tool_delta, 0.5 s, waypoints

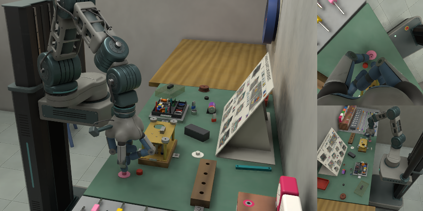R -85 576 895, 0 100 0, 12 0 99, 13, tips 0 -16 157, -23 0 98, 0 15 157, -21 0 124. Base. Camera 617, 1 40 92, 100 -2 0

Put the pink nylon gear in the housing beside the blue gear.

R498498504501500500499t500500500i500500500m500499500r500500500 B500500500
